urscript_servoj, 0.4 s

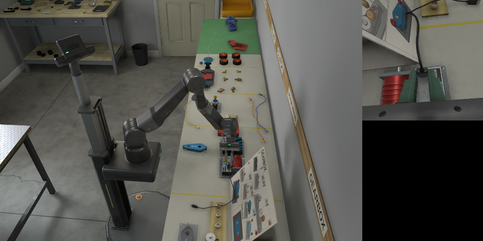R joints -21 59 88 -49 63 147, 580 -8 73, 1 -71 -70, -100 0 -1, 16. Torso joints 533. Base. Camera 526 -1192 1350, -13 77 -63, 99 13 -5
servoj([-0.3630, 1.0371, 1.5382, -0.8531, 1.0918, 2.5583])
rq_move(217)
set_torso([0.533])
set_base([0.000, 0.000, 0.0000])

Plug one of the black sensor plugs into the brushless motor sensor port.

servoj([-0.3618, 1.0663, 1.5324, -0.8631, 1.0760, 2.5777])
rq_move(255)
